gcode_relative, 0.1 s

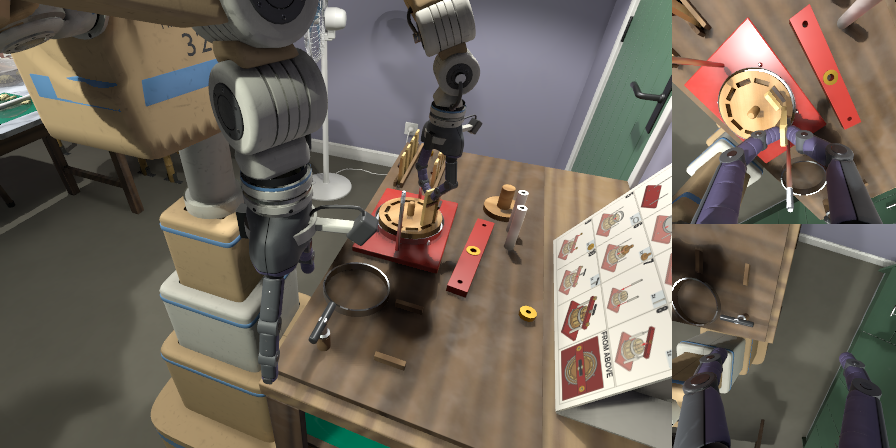R 364 -335 1051, 0 1 -100, 18 -98 -1, 126, tips 0 -75 146, 0 74 147. L 452 103 963, -2 0 -100, 79 -61 -2, 2, tips 0 9 145, 0 -9 146. Base. Camera 516 -590 1394, -29 74 -61, 93 36 0

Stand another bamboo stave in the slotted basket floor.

T2 G91 G1 X0.0 Y0.0 Z0.0 A0.0 B0.0 C0.0 S0.0
